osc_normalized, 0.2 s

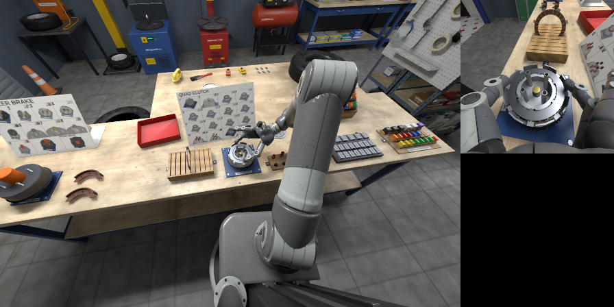R 492 73 101, -26 83 -48, 96 26 -8, 106, tips 0 -67 176, 30 124 157, 0 62 178, -30 122 160. Camera 12 154 745, 58 -2 -82, -4 -100 0

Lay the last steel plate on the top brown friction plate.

[-0.006, 0.002, 0.013, -0.185, 0.004, -0.117, -0.16, 0.000, 0.027, -0.006, 0.000, 0.000, 0.000, 0.000, 0.054, 0.000, 0.000, 0.000, 0.000]
